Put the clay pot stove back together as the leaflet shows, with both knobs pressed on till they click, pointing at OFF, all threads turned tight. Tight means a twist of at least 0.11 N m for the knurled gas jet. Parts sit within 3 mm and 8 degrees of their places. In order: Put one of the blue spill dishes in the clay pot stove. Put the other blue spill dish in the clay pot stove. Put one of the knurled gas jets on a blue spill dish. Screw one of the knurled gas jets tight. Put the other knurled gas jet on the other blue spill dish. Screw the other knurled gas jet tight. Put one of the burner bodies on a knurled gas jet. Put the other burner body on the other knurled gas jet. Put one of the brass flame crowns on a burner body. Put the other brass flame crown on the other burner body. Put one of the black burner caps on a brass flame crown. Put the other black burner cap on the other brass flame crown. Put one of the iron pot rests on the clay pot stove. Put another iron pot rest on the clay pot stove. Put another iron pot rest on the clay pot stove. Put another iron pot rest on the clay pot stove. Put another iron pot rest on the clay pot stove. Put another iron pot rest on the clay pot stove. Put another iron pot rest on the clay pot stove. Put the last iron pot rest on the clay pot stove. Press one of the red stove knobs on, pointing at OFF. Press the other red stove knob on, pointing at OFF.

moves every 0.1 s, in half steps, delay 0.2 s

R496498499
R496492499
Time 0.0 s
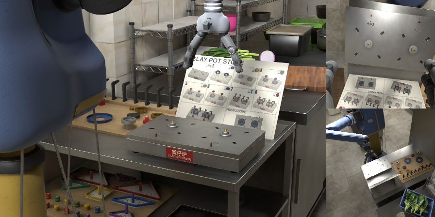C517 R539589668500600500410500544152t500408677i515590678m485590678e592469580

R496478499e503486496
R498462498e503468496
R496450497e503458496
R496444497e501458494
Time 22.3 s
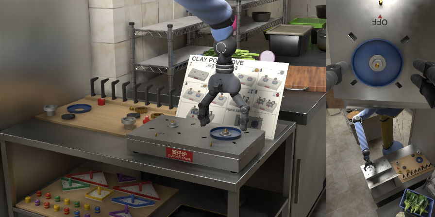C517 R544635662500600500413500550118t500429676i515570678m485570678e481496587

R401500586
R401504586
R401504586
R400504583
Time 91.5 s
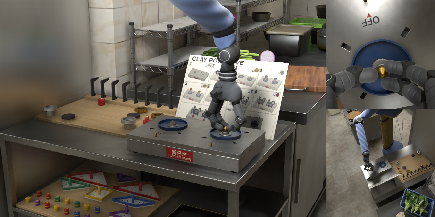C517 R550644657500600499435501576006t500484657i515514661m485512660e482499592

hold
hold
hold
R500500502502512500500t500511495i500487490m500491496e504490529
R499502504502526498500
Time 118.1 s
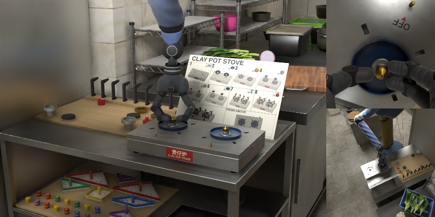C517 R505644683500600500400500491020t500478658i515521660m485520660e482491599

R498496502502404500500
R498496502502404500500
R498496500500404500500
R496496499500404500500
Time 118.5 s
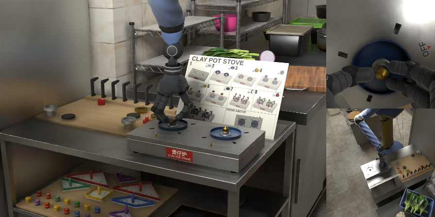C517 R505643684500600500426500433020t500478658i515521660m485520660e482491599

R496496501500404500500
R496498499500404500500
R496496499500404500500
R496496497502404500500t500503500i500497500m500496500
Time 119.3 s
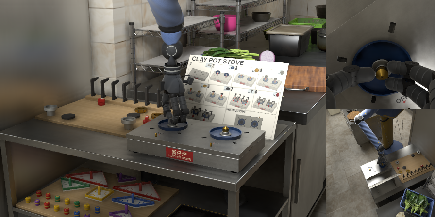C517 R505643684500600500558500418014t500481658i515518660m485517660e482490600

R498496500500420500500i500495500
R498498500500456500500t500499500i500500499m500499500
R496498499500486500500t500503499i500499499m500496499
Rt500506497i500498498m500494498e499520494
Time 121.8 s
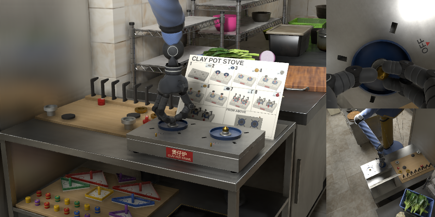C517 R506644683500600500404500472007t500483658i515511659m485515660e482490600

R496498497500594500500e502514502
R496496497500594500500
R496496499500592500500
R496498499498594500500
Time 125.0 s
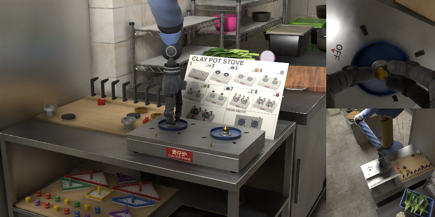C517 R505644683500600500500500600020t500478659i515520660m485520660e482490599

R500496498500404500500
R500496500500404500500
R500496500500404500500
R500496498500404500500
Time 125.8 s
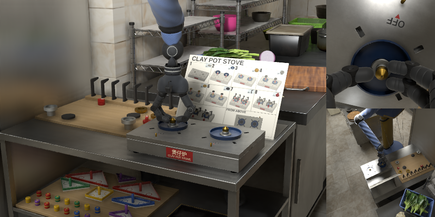C517 R505644683500600500401500511020t500478659i515520660m485520660e482489599

R498498500500404500500
R498498500500404500500
R498496502500404500500
R498496502502404500500
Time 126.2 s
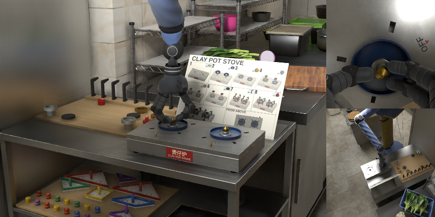C517 R505644684500600500418500443020t500478659i515520660m485520660e482490600

R496496499502404500500e502514502
R496496497500404500500
R496496501500404500500
R496496499500404500500
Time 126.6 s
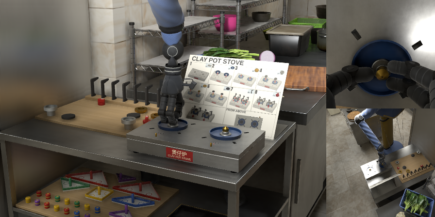C517 R505644684500600500486500401020t500478659i515520660m485520660e482490600

R496496499502404500500t500505500i500495500m500495500
R496496497502404500500
R496496497500404500500t500505500i500495500m500495500
R496496497500404500500t500504500i500495500m500501500
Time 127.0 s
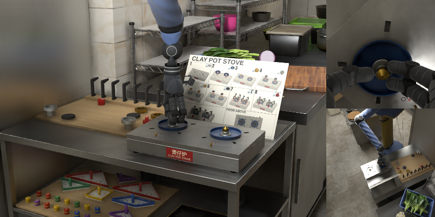C517 R505644684500600500555500417014t500481659i515517660m485517660e482490600

R496496497500404500500t500499500i500495500
R496496497500426500500i500495500
R496498497500464500500t500501498i500499499m500497499
Rt500505497i500499498m500495498
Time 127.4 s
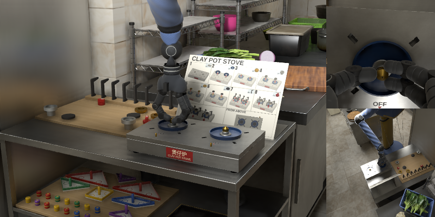C517 R504644684500600500593500464011t500482659i515513661m485518660e482489601

Rt500507496i500498497m500493497
Rt500505498i500498499m500495498
hold
R498496498500506500500m500495498
R500496498500538500500m500494498
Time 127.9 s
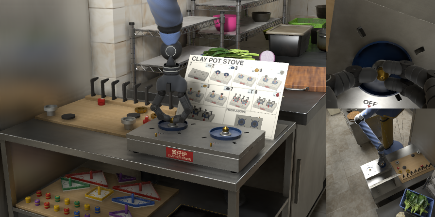C517 R504644684500600500596500472009t500483658i515512659m485517660e482489601

R500496500500574500500i500498499
R500496500500592500500t500505498
R500496498500596498500i500497499m500494497
R500496498500594498500t500506497m500493496
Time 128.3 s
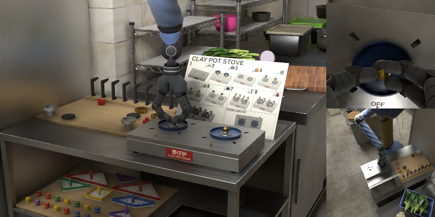C517 R505644684500600499579500439008t500483658i515512659m485517660e482490601

R500496498500594500500i500496498
R498496498500594500500t500507497m500492496
R498496498500594498500
R498496498500592498500
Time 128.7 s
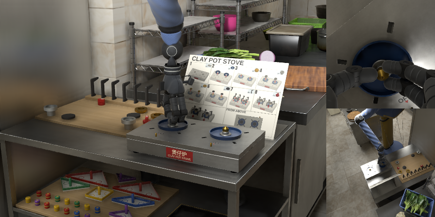C517 R505644684499600500520500402008t500484658i515511659m485516660e482490601

R499496496500592500500e502514500
R497496495500594500500
R496496497500594498500
R496496497500594498500
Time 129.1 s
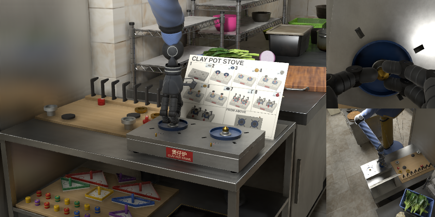C517 R506644684500600500444500417007t500484658i515511659m485516660e482490600

R496496497500594500500
R494496497500594500500
R494496497500594500500
R494496497500594500500
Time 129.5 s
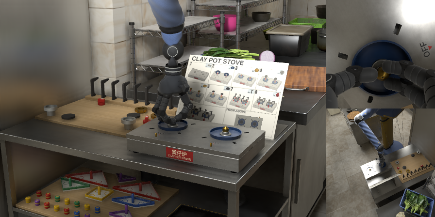C517 R506644683500600500406500465007t500484658i515511659m485516660e482490599

R494496499500594500500
R494496499498594500500
R494496499500594500500
R494496501500594500500
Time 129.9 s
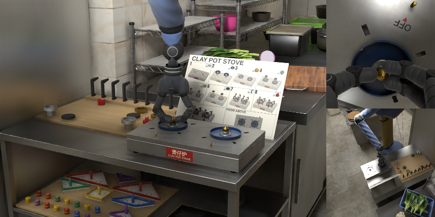C517 R505644683500600500410500543007t500484658i515511659m485516660e482490599

R494496501500594500500
R494496501500592500500
R496496501500594500500
R496496501500594500500
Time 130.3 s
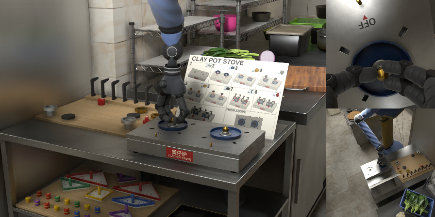C517 R505644683500600500459500591007t500484658i515511659m485516660e482489599

R495496503500594500500
R495496503500594500500
R495496503500594500500
R497496504500592500500
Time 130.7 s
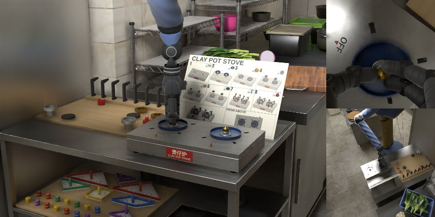C517 R504644683500600500520500598007t500484658i515511659m485516660e482490599

R497496504500592500500
R498496502500594500500t500504498i500498499m500495497
R498496502500594500500t500501500i500499500m500499500
R500496502500588500500t500499500i500501500m500501500
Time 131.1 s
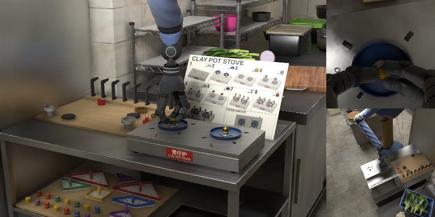C517 R504644683500600500579500562007t500484658i515511659m485516660e482490599

R500496502500556500500t500498500i500503500m500503500
Rt500497500i500504500m500504500
Rt500496500i500507500m500505500
Rt500495500i500507501
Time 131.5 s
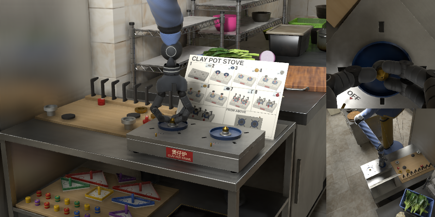C517 R504644684500600500599500515011t500481659i515512659m485518660e482490600

Rt500498500m500501500
R496496497500484498500
R497496495500448498500
R497498495500418500500i500501500
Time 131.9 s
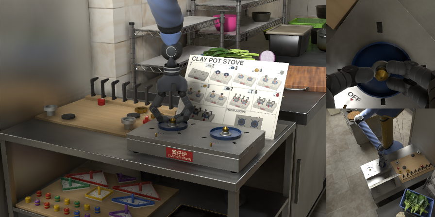C517 R504644684500600500598500520021t500477659i515520660m485521661e482490599

R499498496500406500500
R499498496500404500500
R499496496500402500500
R498496498500404500500
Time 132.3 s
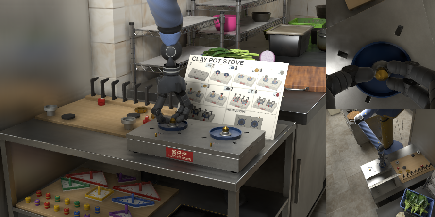C517 R504644683500600500565500576020t500478659i515520660m485521660e482490600

R498496498500404500500
R499496496500404500500
R500496498500404500500
R500496500500404500500
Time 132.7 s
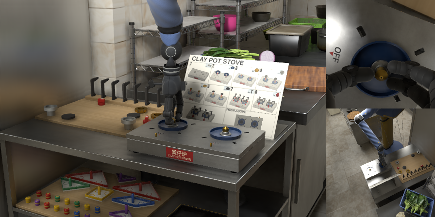C517 R505644683500600500498500600021t500478659i515520660m485521660e482489600

R500498498500404502500
R500496498500404502500
R500496500502404500500
R500496498502404500500
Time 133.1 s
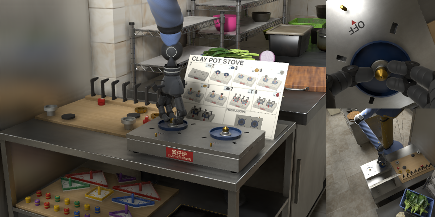C517 R505644683499600500432500573021t500478659i515520660m485521660e482489600

R500496498500404500500
R500496500500404498500
R498496500500404500500
R498496500500404500500
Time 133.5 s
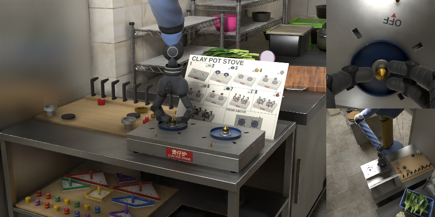C517 R505644683500600500400500509021t500478659i515520660m485521660e482489601

R498496502502402500500
R498498500502404500500e502516500
R498496500500404500500
R498496502500398500500
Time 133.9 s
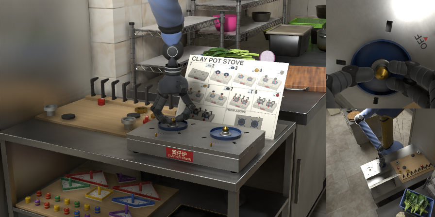C517 R505644684500600500414500449021t500478659i515520660m485521660e482489601

R496498499500400500500
R496496499500404500500
R496496499502404500500
R496496499502404500500
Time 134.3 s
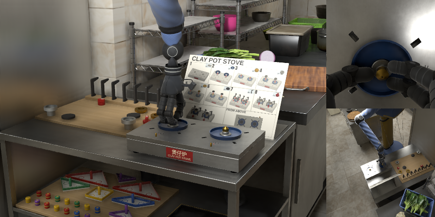C517 R505644684500600499470499404021t500478659i515520660m485521660e482490601

R496496497500404500500t500502500i500498500m500498500
R496496499500404500500t500505500i500495500m500494500
R496496499502404500500t500505500i500495500
R494496497500404500500t500504500i500495500m500494500
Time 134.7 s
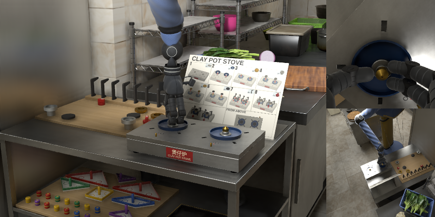C517 R505644684500600500550500413017t500479659i515519660m485519661e482489601

R496496497500406500500t500499500i500495500m500500499
R496496497502414500500i500495500
R498496500502448500500t500502498i500498499m500497498
R496498499500482500500t500507496i500497497m500492497
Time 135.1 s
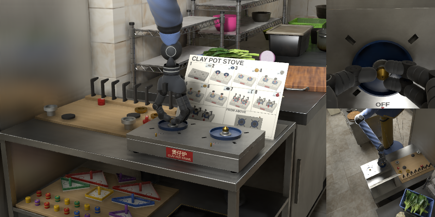C517 R505644684500600500591500458011t500481659i515514661m485516660e482488601

Rt500511494i500495496m500490496
Ri500494496m500489495
R498494500500510500500t500506497i500497498m500492497
R500494500500544500500t500506497i500496498
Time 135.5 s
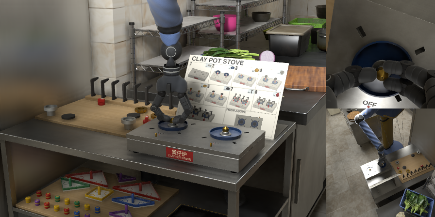C517 R504644684500600500596500473007t500484657i515512659m485515660e482488602

R500494500500578500500m500491497
R500496500500594500500t500507496m500491496
R500496500500596500500t500508496i500495498m500490495
R500496498500596500500t500509495i500494497m500489494
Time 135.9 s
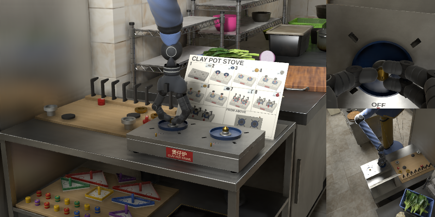C517 R505644684500600500578500437007t500484658i515512659m485515660e482488602

R500496498498596498500t500510495m500488494
R498496498498594498500t500511495i500493497m500487494
R498496498500596500500
R498496498500596500500
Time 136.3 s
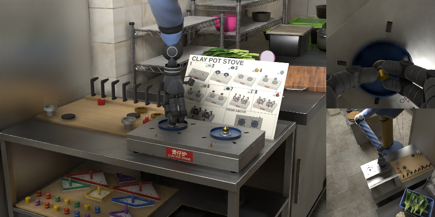C517 R505644684500600500508500400006t500484658i515511659m485515660e482489602

R499496496500596500500
R496496497500596498500
R496496497498592498500
R496496497500580500500
